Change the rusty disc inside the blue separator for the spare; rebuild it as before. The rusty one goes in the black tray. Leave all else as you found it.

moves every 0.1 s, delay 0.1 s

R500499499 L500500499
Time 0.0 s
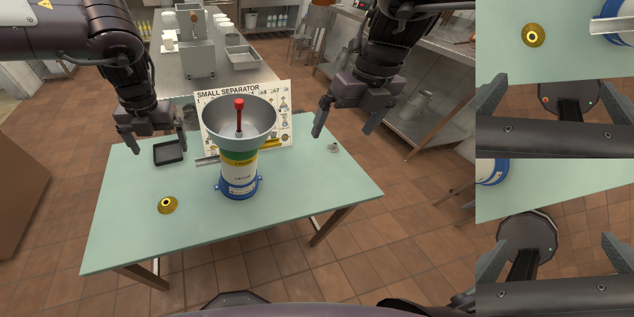C549 R559572331500600500600500509110e599497267 L451589334500600500600500509110e407505274

hold
R501499499
R503497499501501501500 L499499498
R506495499502502501500
R509494498502502502500e504500492
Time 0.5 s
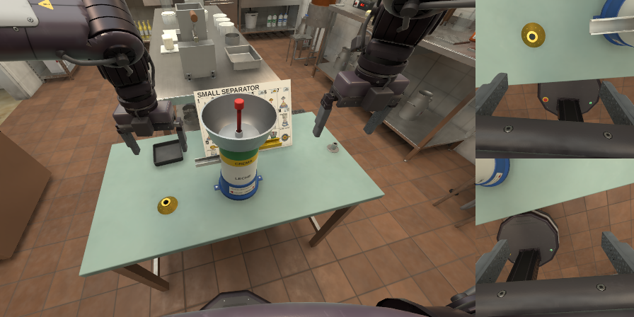C549 R561571332499600501600501508110e600498265 L451589334500600500600500509110e407505273

R512494498502502503500e506500490
R513493499503503503500e508501489
R515492499504504503500e509503487
R517491498504504504500e510504484
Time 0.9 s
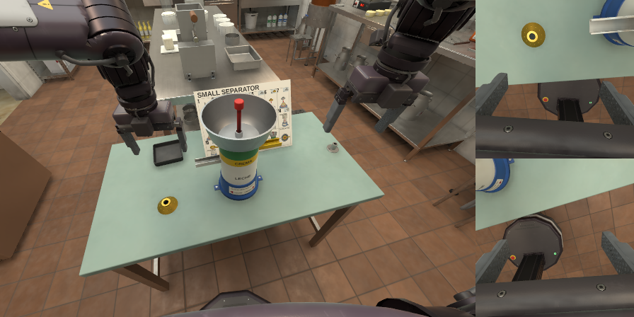C549 R566569332494600506600505503110e605498259 L451589334500600500600500509110e407505274

R518491497504504505500e512505483
R518491496504504506500e513507482 L500499499
R517492496505503507500e514510481
R517493496505503508500e515512481
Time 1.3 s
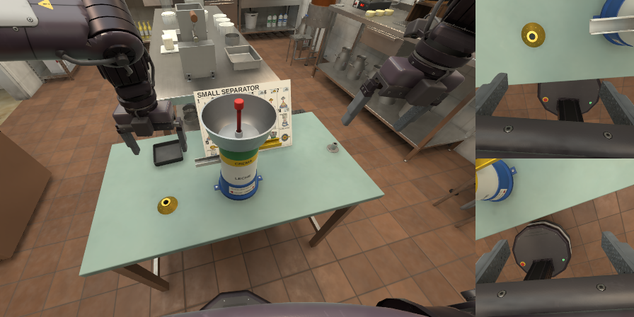C549 R574565331485598513599515499110e611502250 L451589334500600500600500509110e407505274

R516495495505503508500e515514481
R514496495505503509500e516517481
R511497495505502510500e516520482
R508499495506501511500e516523484
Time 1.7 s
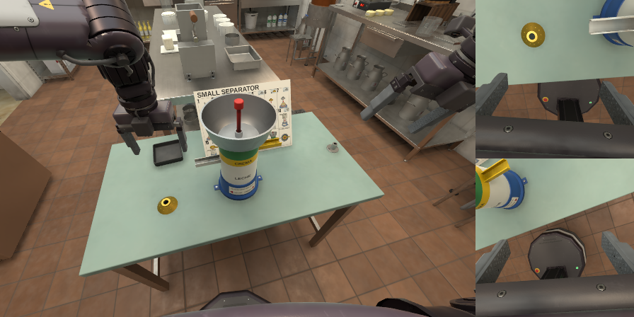C549 R581564329472594521595530496110e618510241 L451589334500600500600500509110e407505274

R504501496506499511500e515525486
R500501497506498511500e514527490
R495501498506497512500
R490501500506495512500e513530497
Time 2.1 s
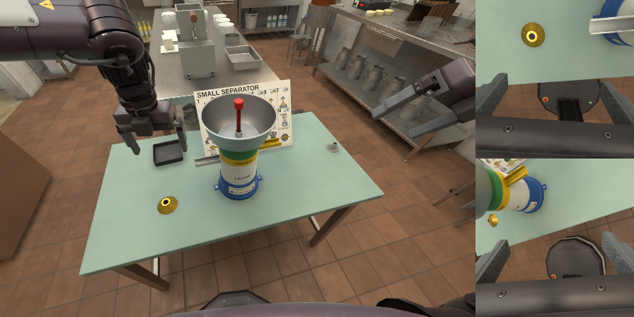C549 R581564329455584528588547502110e626524235 L451589334500600500600500509110e407505274

R485502501506494512500
R480501502506493512500
R476499502507491511500e508530509
R473500502507490509500e507530514
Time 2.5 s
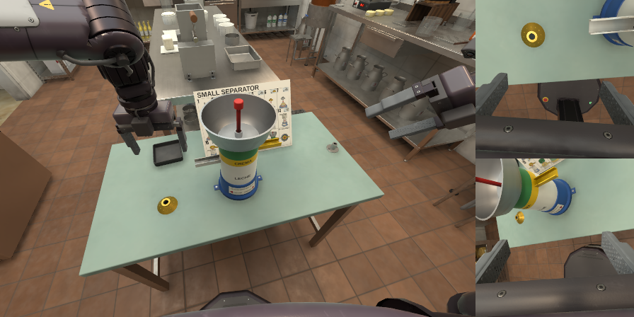C549 R575565330439573530579560515110e629533235 L451590334500600500600500509110e407505274

R472502502506490508500e505529518
R472505502505490506500e503526521
R471507502505489504500e501521524
R470509501504488502500e499517527
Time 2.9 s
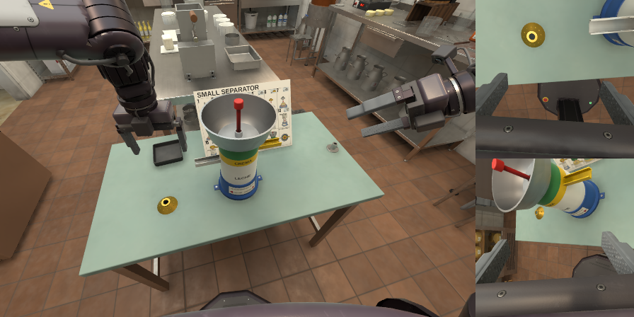C549 R563566331427564525568566532110e631545241 L451589334500600500600500509110e407505274

R470509501504488500500e498513529
R470510500504488498500e496511528
R470508498505488497500e495506528
R470506497505487496500e494501528
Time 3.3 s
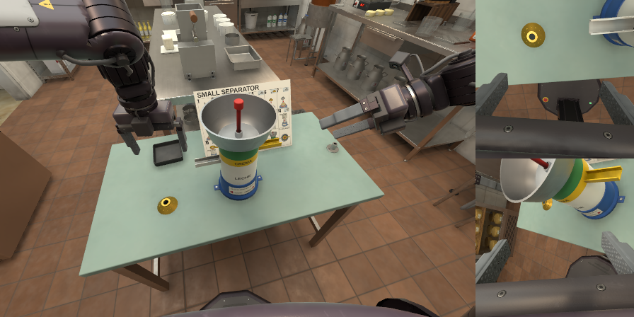C549 R548572332424563514560562550110e630552255 L451590334500600500600500509110e407506274

R472507496505488494500e492497528
R474506496506488493500e490494527
R477507495505488493500e490491525
R481507496505489492500e491488523
